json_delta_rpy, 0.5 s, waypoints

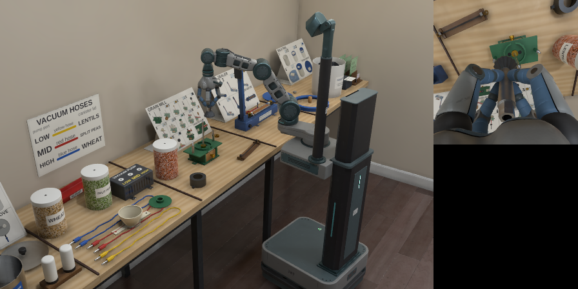R 528 339 320, -1 -1 -100, 76 65 -1, 16, tips 0 -17 156, 17 0 156, 0 18 157, -17 0 157. Base. Camera -1193 2016 1280, 63 -63 -45, -71 -70 -1

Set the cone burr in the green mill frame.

{"arm": {"position": {"x": 11.7, "y": 39.5, "z": 0.0}, "rotation": {"roll": 0.4, "pitch": -0.3, "yaw": -1.2}, "grip": 0.01, "thumb": {"thumb_x": 0.0, "thumb_y": 21.8, "thumb_z": -13.0}, "index": {"index_x": -33.5, "index_y": 0.0, "index_z": -23.2}, "middle": {"middle_x": 0.0, "middle_y": -33.7, "middle_z": -23.3}, "ring": {"ring_x": 33.7, "ring_y": 0.0, "ring_z": -23.2}}}
